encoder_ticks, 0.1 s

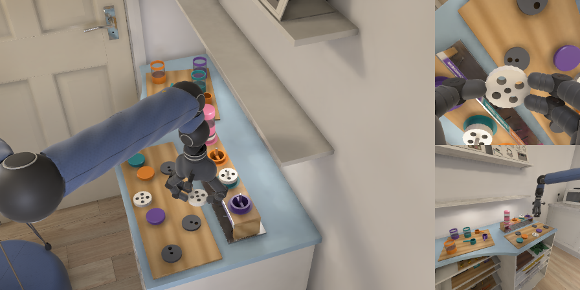R joints 119 66 -124 103 -76 12 -12, 703 -531 126, 3 7 -100, -74 67 3, 47, tips 0 -37 161, 15 33 160, -15 32 160. Torso joints 641. Camera 364 -1403 1152, 31 68 -66, 90 -43 -1
3403,2796,633,3224,1180,2179,1911,47,0,-37,161,15,33,160,-15,32,160,641

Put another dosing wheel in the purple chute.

3390,2747,650,3146,1172,2202,1905,33,0,-24,156,15,22,157,-15,23,157,641
